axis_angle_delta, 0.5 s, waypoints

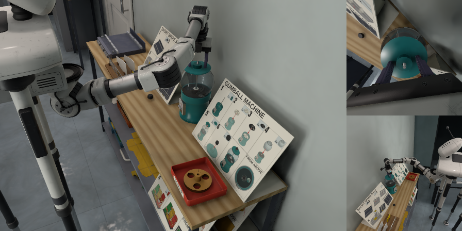R 811 92 280, 0 -1 -100, 83 -56 1, 60. Camera 197 -964 909, 34 72 -60, 91 -42 0

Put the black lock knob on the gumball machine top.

position: -0.2 0.3 3.5; rotation: -0.04 -0.07 1.00 2.1
